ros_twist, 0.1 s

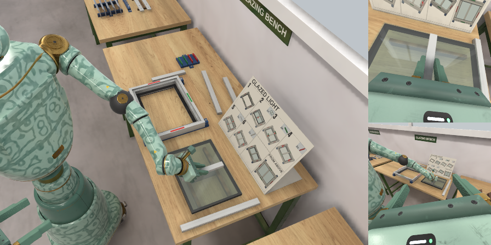R 408 -284 1311, 30 94 -18, 93 -24 29, 110. L 665 231 920, 53 56 -64, 72 -70 -1, 22. Base. Camera 866 -415 2017, -26 59 -76, 91 41 0

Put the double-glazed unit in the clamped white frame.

right_twist: {linear: {x: 0.000, y: 0.000, z: 0.000}, angular: {x: 0.00, y: 0.00, z: 0.00}}
right_gripper: {position: 0.110}
left_twist: {linear: {x: 0.005, y: 0.000, z: 0.079}, angular: {x: 0.00, y: 0.00, z: 0.00}}
left_gripper: {position: 0.000}
cmd_vel: {linear: {x: 0.000, y: 0.000}, angular: {z: 0.00}}
